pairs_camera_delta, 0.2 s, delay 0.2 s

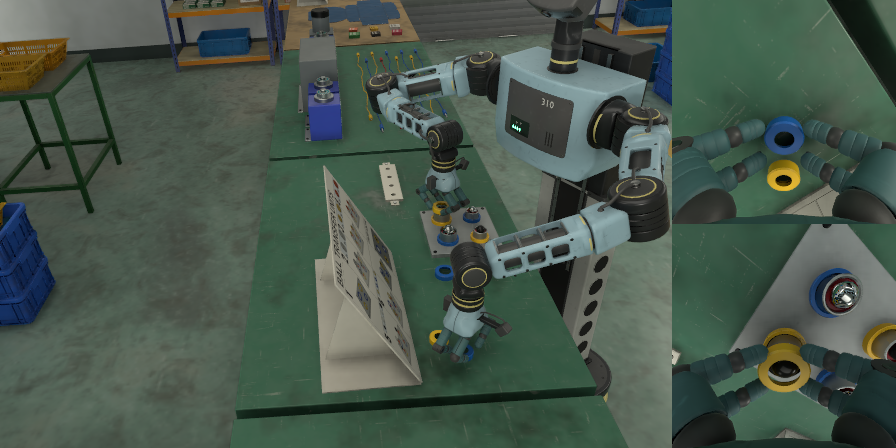R 278 -31 1545, 7 83 56, 63 40 -67, 25, tips 19 -21 107, 19 21 108, -19 22 108, -19 -22 108. L 255 258 1177, 6 83 56, -69 44 -58, 32, tips 19 24 109, 19 -24 109, -19 -24 109, -19 24 109. Base. Camera 889, -6 -83 -56

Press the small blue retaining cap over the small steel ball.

R: position x=+1 y=+12 z=+7 rotation rx=-0.1 ry=+0.0 rz=+0.0 grip=-15 thumb thumb_x=+0 thumb_y=+14 thumb_z=-10 index index_x=+0 index_y=-22 index_z=-19 middle middle_x=+0 middle_y=-23 middle_z=-20 ring ring_x=+0 ring_y=+23 ring_z=-20 | L: position x=+1 y=+7 z=+4 grip=-1 thumb thumb_x=+0 thumb_y=+0 thumb_z=+1 index index_x=+0 index_y=+0 index_z=+0 middle middle_x=+0 middle_y=+0 middle_z=+0 ring ring_x=+0 ring_y=+0 ring_z=+0 | base forward=+0 left=+0 turn_left=+0.0
